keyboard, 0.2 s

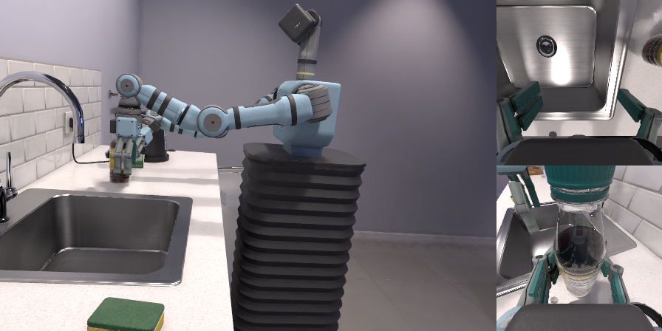R -398 249 1157, -24 44 -86, -96 0 27, 61. L -318 252 996, 0 100 0, -11 0 99, 120. Camera 1278, 2 21 98, 100 -9 0

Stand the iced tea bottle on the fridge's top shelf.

R> x9
